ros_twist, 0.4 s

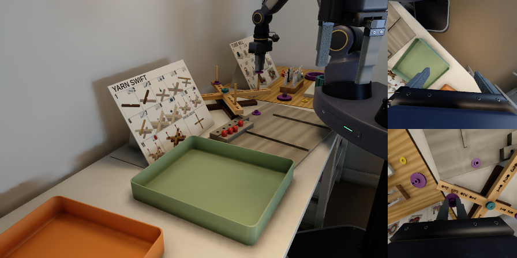R 233 -550 183, 0 0 -100, 88 48 0, 17. L 419 324 404, 0 0 -100, 0 100 0, 110. Base. Camera 749 803 540, -13 -90 -42, -99 16 -3

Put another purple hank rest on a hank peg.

right_twist: {linear: {x: 0.002, y: 0.000, z: -0.045}, angular: {x: 0.00, y: 0.00, z: 0.00}}
right_gripper: {position: 0.000}
left_twist: {linear: {x: 0.000, y: 0.000, z: 0.000}, angular: {x: 0.00, y: 0.00, z: 0.00}}
left_gripper: {position: 0.110}
cmd_vel: {linear: {x: 0.000, y: 0.000}, angular: {z: 0.000}}
